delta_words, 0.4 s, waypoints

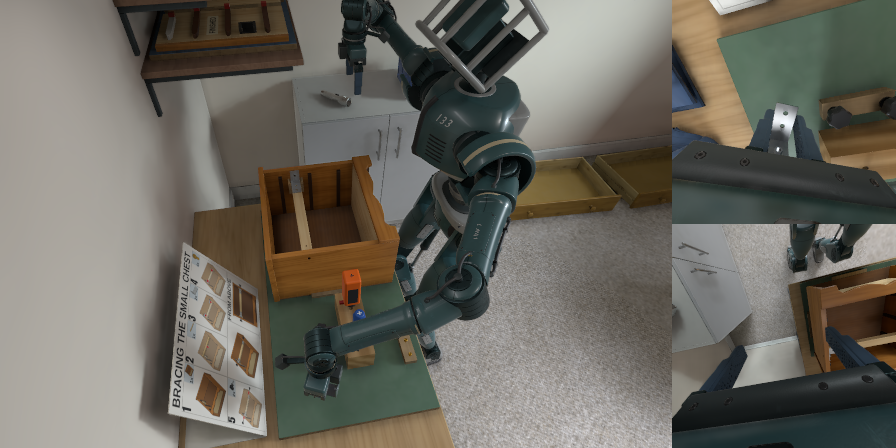R 52 633 1154, 1 100 0, 18 0 -98, 110. L -34 981 360, 0 100 0, 26 0 97, 28. Base. Camera 1850, 0 75 67, 100 0 0

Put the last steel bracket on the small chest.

R right 0 L left 17 up 90 away 123 cw 8 close 2 B500500500
